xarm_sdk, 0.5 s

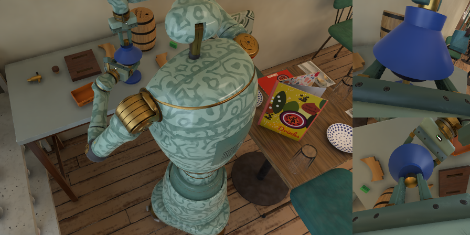R 521 8 1045, 0 0 -100, 20 98 0, 25. L 519 9 937, 41 -91 -8, -91 -41 0, 90. Base. Camera -393 487 1850, 45 -39 -81, -64 -77 2
right.set_servo_cartesian([521.4, 8.1, 1045.1, 179.9, 0.0, 168.7])
right.set_gripper_position(196)
left.set_servo_cartesian([519.3, 8.6, 937.5, -179.6, -85.5, -66.4])
left.set_gripper_position(692)
base.move(0.0, 0.0, 0.0)

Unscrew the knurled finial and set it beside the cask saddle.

right.set_servo_cartesian([522.1, 7.8, 1045.9, 179.6, 0.2, 161.7])
right.set_gripper_position(275)
left.set_servo_cartesian([518.8, 8.4, 938.3, -179.4, -85.7, -66.7])
left.set_gripper_position(614)
base.move(-0.1, -0.1, 0.0)
